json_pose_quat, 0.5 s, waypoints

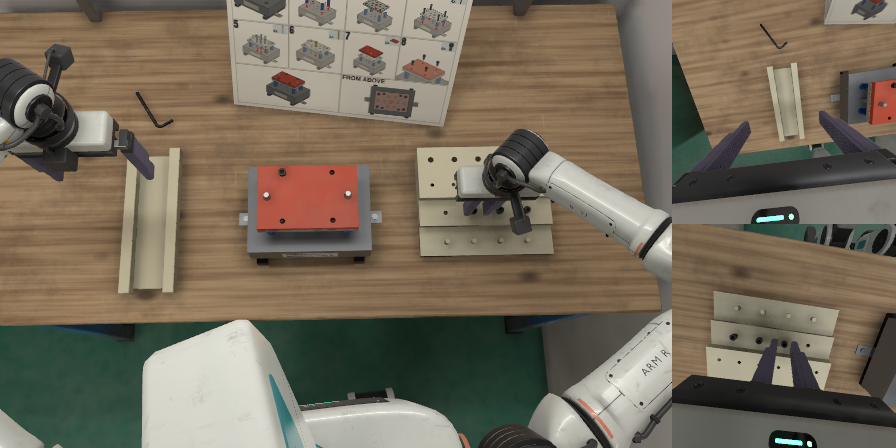R 442 -342 60, 0 0 -100, 10 100 0, 24. L 521 269 237, 0 0 -100, -10 -100 0, 128. Base. Camera 178 -46 1104, 25 -3 -97, -12 -99 1
{"right": {"position": [0.442, -0.342, 0.060], "rotation": [0.002, -0.048, -0.999, 0.001], "gripper": 0.024}, "left": {"position": [0.521, 0.269, 0.237], "rotation": [0.000, -0.999, 0.048, -0.001], "gripper": 0.128}, "base": [0.000, 0.000, 0.000]}

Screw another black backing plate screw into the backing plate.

{"right": {"position": [0.444, -0.342, 0.044], "rotation": [0.001, -0.049, -0.999, 0.002], "gripper": 0.010}, "left": {"position": [0.520, 0.269, 0.237]}}
